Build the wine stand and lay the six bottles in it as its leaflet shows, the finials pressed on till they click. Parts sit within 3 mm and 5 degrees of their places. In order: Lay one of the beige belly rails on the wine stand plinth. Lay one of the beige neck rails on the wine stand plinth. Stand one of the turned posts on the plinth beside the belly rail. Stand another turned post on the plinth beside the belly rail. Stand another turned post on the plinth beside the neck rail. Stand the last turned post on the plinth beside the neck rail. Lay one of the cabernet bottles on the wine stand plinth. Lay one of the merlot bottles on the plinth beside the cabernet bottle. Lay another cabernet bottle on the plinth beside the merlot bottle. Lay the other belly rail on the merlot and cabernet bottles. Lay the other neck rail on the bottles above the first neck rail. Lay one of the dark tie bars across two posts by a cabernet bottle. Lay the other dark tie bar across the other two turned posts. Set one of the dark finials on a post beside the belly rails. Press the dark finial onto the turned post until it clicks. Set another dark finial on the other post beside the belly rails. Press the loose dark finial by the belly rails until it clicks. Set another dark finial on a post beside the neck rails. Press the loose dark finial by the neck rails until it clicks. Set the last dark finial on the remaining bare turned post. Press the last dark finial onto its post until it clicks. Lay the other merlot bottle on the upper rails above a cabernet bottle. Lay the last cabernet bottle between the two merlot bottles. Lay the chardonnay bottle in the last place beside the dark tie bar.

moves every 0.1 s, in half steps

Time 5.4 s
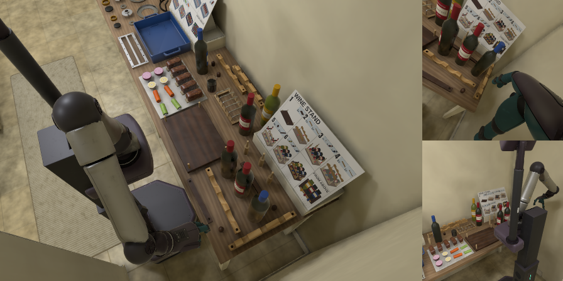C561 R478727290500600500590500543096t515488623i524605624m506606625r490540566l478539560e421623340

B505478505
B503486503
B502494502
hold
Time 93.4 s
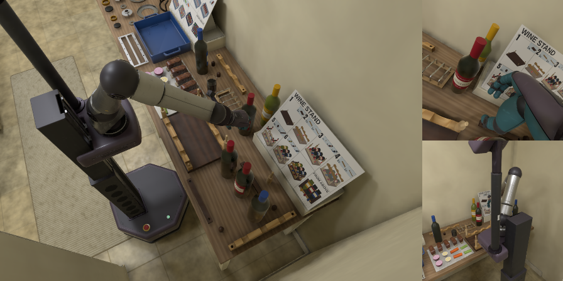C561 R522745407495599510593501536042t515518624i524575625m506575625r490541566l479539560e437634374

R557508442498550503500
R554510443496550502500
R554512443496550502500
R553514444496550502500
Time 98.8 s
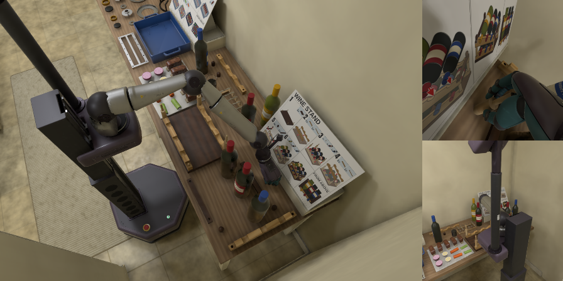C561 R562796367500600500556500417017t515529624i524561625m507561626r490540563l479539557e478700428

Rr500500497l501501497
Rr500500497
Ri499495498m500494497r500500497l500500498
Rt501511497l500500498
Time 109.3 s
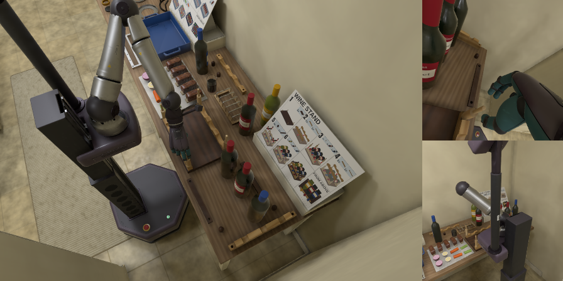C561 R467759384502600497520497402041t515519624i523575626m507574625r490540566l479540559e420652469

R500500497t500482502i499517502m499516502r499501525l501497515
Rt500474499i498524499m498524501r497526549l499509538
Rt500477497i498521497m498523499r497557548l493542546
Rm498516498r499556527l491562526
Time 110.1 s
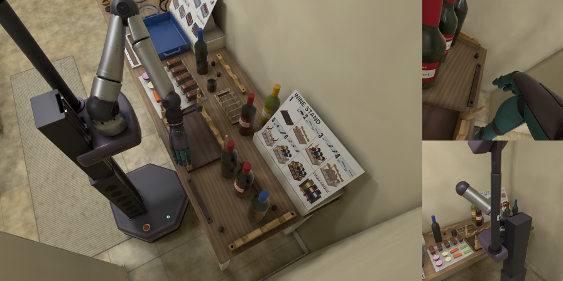C561 R467759384502600497520497402096t515488623i521604625m504606625r487606622l472602604e420652469

Re504488488
R500500497e505478479
R500500497500500500500e506474475
R501496498t500504501i500498500m500496500r500496500l500497502e500476480
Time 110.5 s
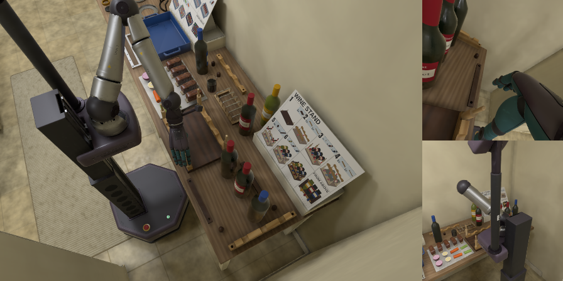C561 R467759384502600497520497402096t515488623i521604625m504606625r487607622l472604602e421649466

R508484503498504493500e483484493
R515472511495508486500l500498501e464502516
R526466522492514477500i500503499
R536466529488520469500
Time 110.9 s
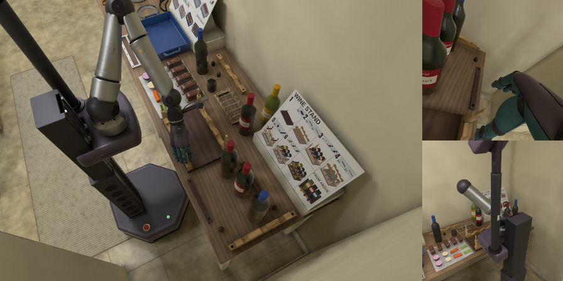C561 R470756386508600494516493401094t515492624i521598627m504603625r487603622l472600605e416649467

R544472535487524463500
R547480537488524459500
R545490533491524459500
R545500530496524458500
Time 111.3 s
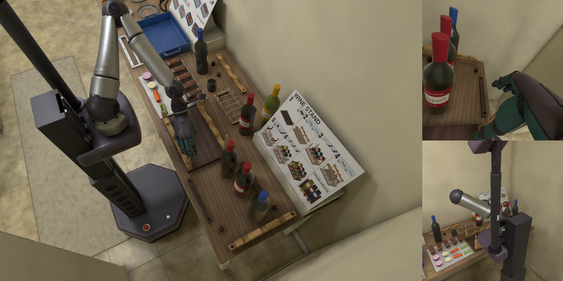C561 R478752392528595485500484401094t515492624i521599626m504603625r487603622l473599605e407663480

R541508525500524456500
R539516521503522455500
R536524519506522455500
R534532515507522456500
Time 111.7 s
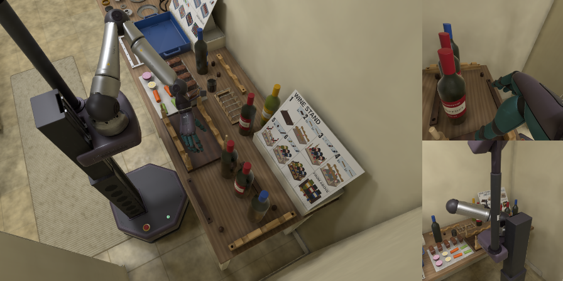C561 R486753396549585480483487402094t515492624i521599626m504603625r487603622l473599605e403678486

R533540509506522458500
R530550502503524458500
R529562494499526457500
R527572483495528459500
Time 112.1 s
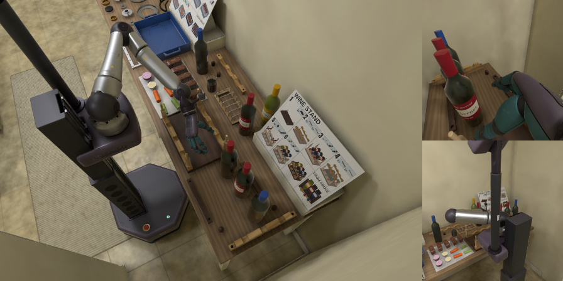C561 R492761397565571474467495406094t515492624i521599626m504603625r487603622l473599605e402697490

R527584473493530462500
R529586464491530469500
R531574461493524475500e532618476
R530556465495516484500e541566481
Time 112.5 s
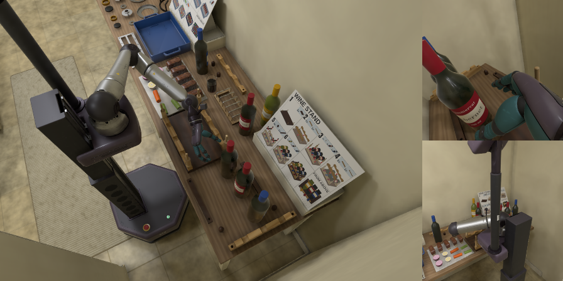C561 R497773392572556459452499412094t515492624i521599626m504603625r487603622l473599605e404724488

R519532477
hold
hold
hold
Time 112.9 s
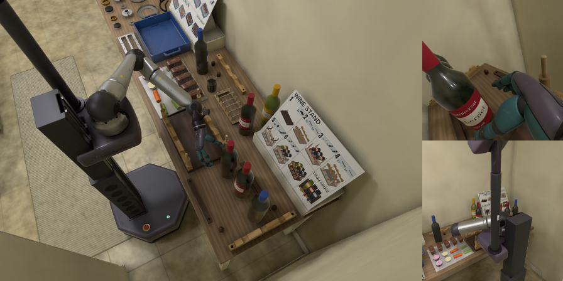C561 R500777389573553456449500414094t515492624i521599626m504603625r487603622l473599605e408727487

hold
R514502491500502500500
R530504482
R547510473
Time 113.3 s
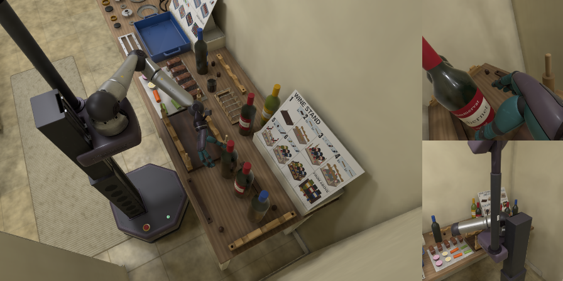C561 R503778388573553456448500415094t515492624i521599626m504603625r487603622l473599605e410728486

R556512467501500498500
R555514466
R548514468
R540512472
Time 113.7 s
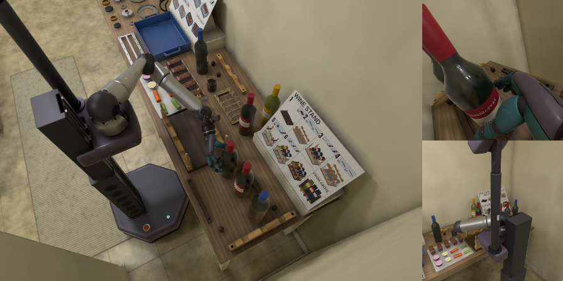C561 R512780383573552456448500415094t515492624i521599626m504603625r487603622l473599605e420730483

R532510476
R521506485
hold
hold
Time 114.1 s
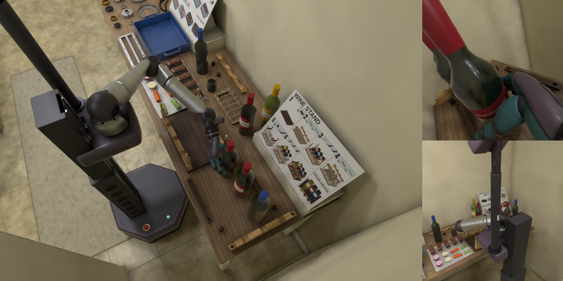C561 R515781381573552456448500415094t515492624i521599626m504603625r487603622l473599605e425731481

hold
Rt500507500i500500499m500495500r500496500l500495503
Ri500500499
Rt500506500i500504499m500495500r500496500
R500500497t500506500i500507498m500495500r500496500l500496502
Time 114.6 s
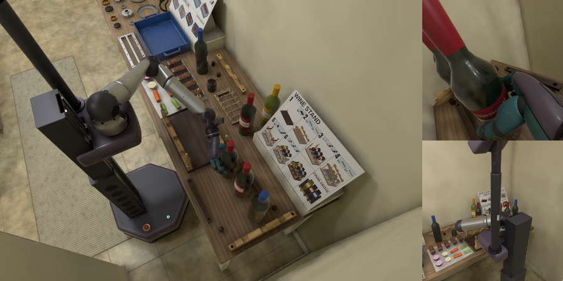C561 R515781381573552456448500414084t515499624i521599626m504597625r487598622l472594607e425731481

Rt500507500m500495500r500496500l500490502
Rt500506500m500495500r500496500
Rt500506500m500495500r500496500
Rt500502500m500495500r500496500l500496500
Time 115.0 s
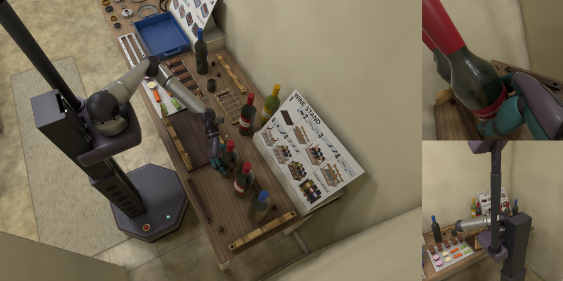C561 R515781381573552456448500414076t515505624i521603625m504591625r487593622l473583609e425732481

Rt500501500m500495500r500496500l500496500
Rt500509500i500497501m500498500r500500499l500510499
Rt501527498i500488503m500495499r500501500l500513498
Rt502542492i500480504m500490499l500509498
Rt503543490i499480502m500486498
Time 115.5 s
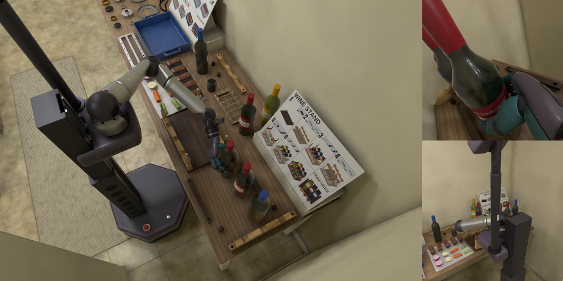C561 R515781381573552456448500414070t516509625i521597627m504591625r487592622l472593608e425732481

Rt503543489m500484498r500499500l500499500
Ri500483502l500499500
Rt502542489i500486502m501483498
Rr500494500
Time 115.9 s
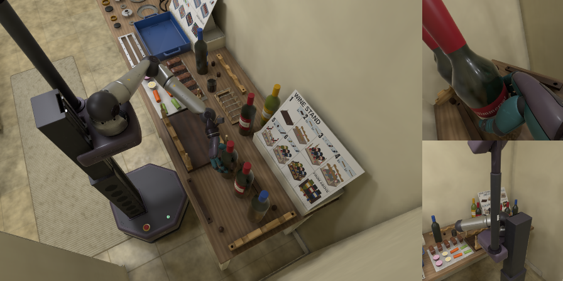C561 R515781381573552456448500414068t516510625i520595627m504591625r487592622l472592608e425731481

hold
hold
R496482495
R496462495
R498432496
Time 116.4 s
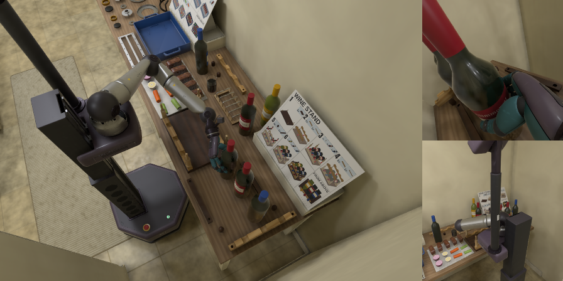C561 R515779381573553456448500415068t512510625i520595627m504591625r487592622l472592608e425730481

R498402499
R493374502501502498500
R489360505503502500500t508543489
R486354509506504499500
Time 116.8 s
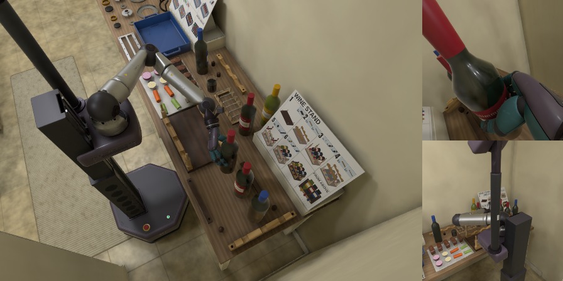C561 R514760381573553456447501415068t512510625i520595627m504591625r487591622l472592608e425718484

R482354514508504499500
R475358524514508498500
R468362534520512497500
R454380546528516496500
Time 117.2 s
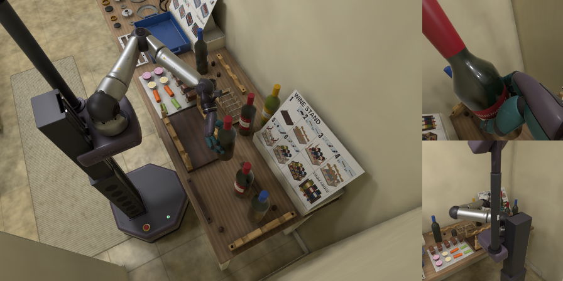C561 R510737386571556457443509418068t513510625i520595627m504591625r487591622l472592608e421698486

R446402557534518495500t508543489m500483498
R440434565539520494500
R441462568542522493500
R444484566544522495500
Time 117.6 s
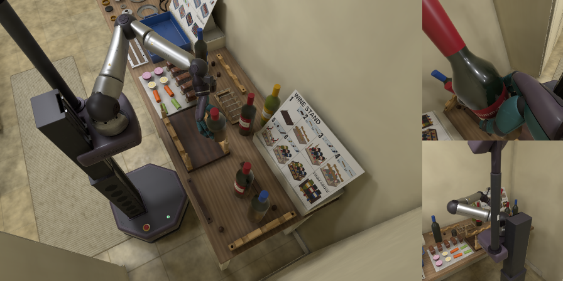C561 R501727397568562462435528429068t514510625i520595627m503591625r487591622l472592608e411682486

R448494561542524496500
R456500554542524496500
R461502551542524496500
R466504547544524497500
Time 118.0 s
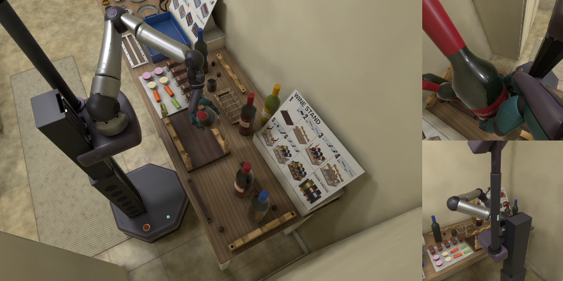C561 R493729406565569468427545448068t515510625i520596627m503591625r487591622l472592608e405672484

R471506543544524497500
R475506538543524499500
R478508536543522499500
R481510533543522499500
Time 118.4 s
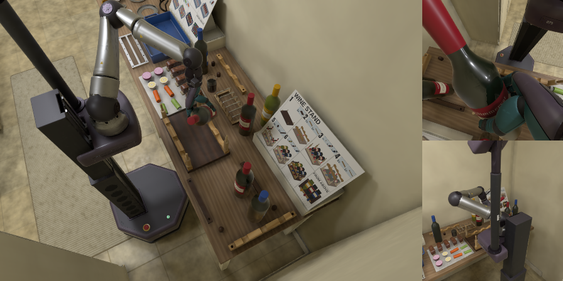C561 R489731413562575477422556470068t516510625i520596627m503591625r487591622l472592608e404663480

R482510531543522499500
R483512527544524500500
R484512525544524500500
R487514525544524500500t502542488
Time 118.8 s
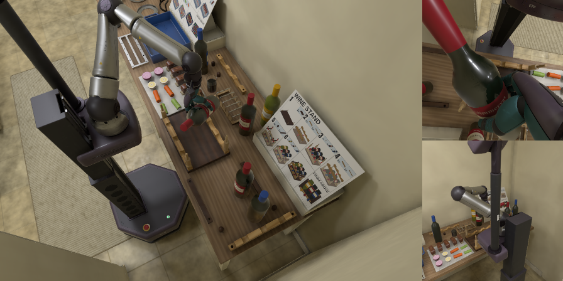C561 R487734419560579488420560496068t517511625i520597627m503591625r487591622l472592608e406655475

R487516525543524499500
R487518528542524501500
R484520528542526501500
R485522531543526502500
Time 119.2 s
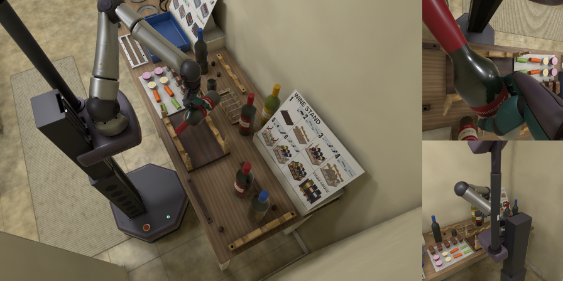C561 R485738424560580498422559522068t518511625i520597627m503591626r487591622l472592608e409649470

R482526531542526503500t500541489i501482502
R482530534541526505500e533484475
R480534537540528507500e533492479
R479538539540530507500e536496482
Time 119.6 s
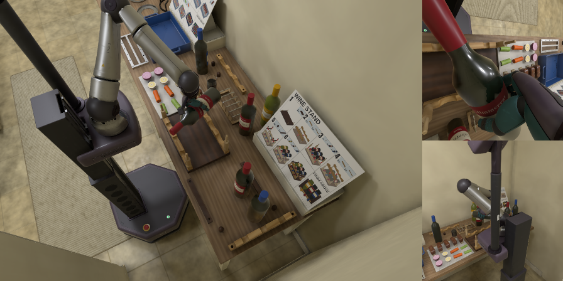C561 R483745431558581507426549546067t518511625i521595627m504592626r487591622l472592608e414646465

R477542542539530508500e536498482
R477546545537530510500t498541489m501482498r500494500
R476550547536530512500
R475556551535532513500
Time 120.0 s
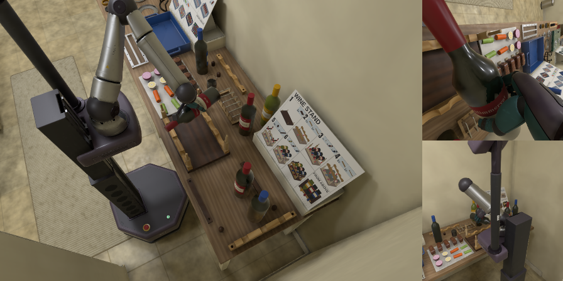C561 R479754439555582514434533567067t518511625i521595627m504592626r487591622l472592608e421646463

R472560552534532515500
R471566553534532515500e554540504
R471572553533532516500e560554509
R473580554534530515500t497541489i500485502r501494500e567568514
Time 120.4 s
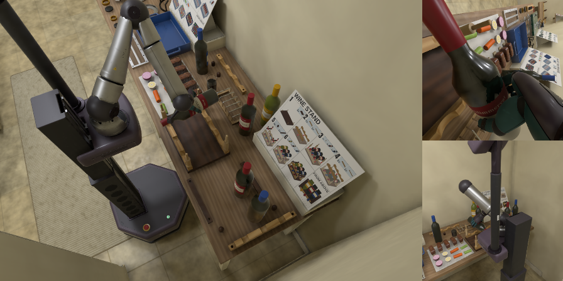C561 R475766449552583519446514583067t518511625i521594627m505592626r487591622l472592608e429652464

R473588550531528515500e571576512
R478580534523520509500e563576509
R485566517514512505500e547566507
R492538504e528542503
